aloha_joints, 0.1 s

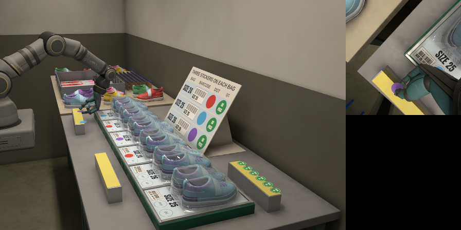R joints -20 54 8 72 7 79 26, 392 232 25, -90 4 -43, 43 -2 -90, 3, tips 13 28 105, 13 50 106, 5 37 63. Torso joints 537. Base. Camera 221 -1393 505, 35 89 -30, 93 -36 1
[-0.348, 0.941, 0.138, 1.257, 0.117, 1.374, 0.451, 0.03, 0.013, 0.028, 0.105, 0.013, 0.050, 0.106, 0.005, 0.037, 0.063, 0.537, 0.000, 0.000, 0.000]

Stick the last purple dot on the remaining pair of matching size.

[-0.344, 0.912, 0.139, 1.266, 0.118, 1.396, 0.453, 0.04, 0.013, 0.028, 0.105, 0.013, 0.050, 0.106, 0.005, 0.037, 0.063, 0.537, 0.000, 0.000, 0.000]
